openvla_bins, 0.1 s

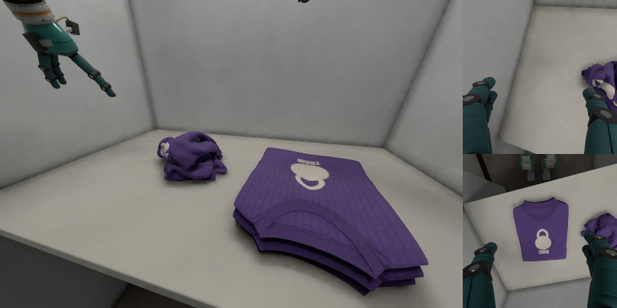R 150 -179 142, 0 90 43, -91 -18 38, 126, tips 0 -75 146, 12 74 147, -12 74 147. L -416 -190 434, -12 59 80, 98 20 1, 126, tips 0 75 145, 12 -74 147, -12 -74 147. Base. Head 25 25. Camera 267, 0 -91 -42

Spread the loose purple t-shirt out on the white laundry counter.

128 128 128 128 128 128 255 128 128 128 128 128 128 128 128 128 134 135 133 122 136 128 255 128 128 128 128 128 128 128 128 128 128 128 128 128 128
